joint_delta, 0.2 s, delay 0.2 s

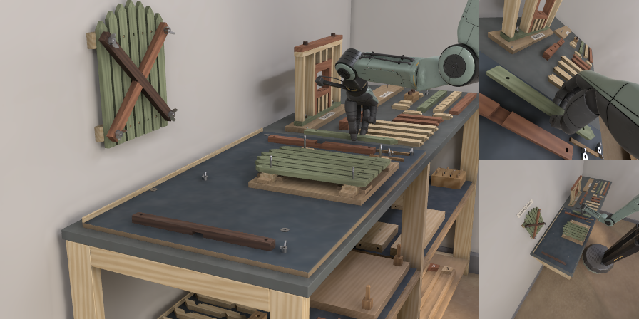R joints 21 11 80 -36 -80 76, 519 -285 54, 0 0 -100, -6 -100 0, 24, tips 19 33 148, 31 76 150, 8 76 150, -13 50 70. Torso joints 836. Base. Camera -33 1626 580, 43 -86 -29, -90 -44 -2

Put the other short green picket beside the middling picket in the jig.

R529445647567552246485t502519495i499491497m499491496r500501497 B500500500
